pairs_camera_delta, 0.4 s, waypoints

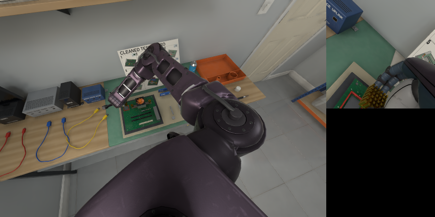R -253 -36 705, 0 47 88, -28 -84 45, 27, tips 13 19 104, 20 59 105, 5 59 105, -9 36 47, -18 35 43. Base. Head -42 62. Camera 702, 0 -47 -88

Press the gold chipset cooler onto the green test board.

position x=-5 y=+23 z=+38 rotation rx=-0.1 ry=-0.6 rz=-1.3 grip=-15 thumb thumb_x=+1 thumb_y=+16 thumb_z=-4 index index_x=-1 index_y=-8 index_z=-2 middle middle_x=+0 middle_y=-9 middle_z=-3 ring ring_x=+0 ring_y=+0 ring_z=+0 little little_x=+0 little_y=+0 little_z=+0 | base forward=+0 left=+0 turn_left=+0.0
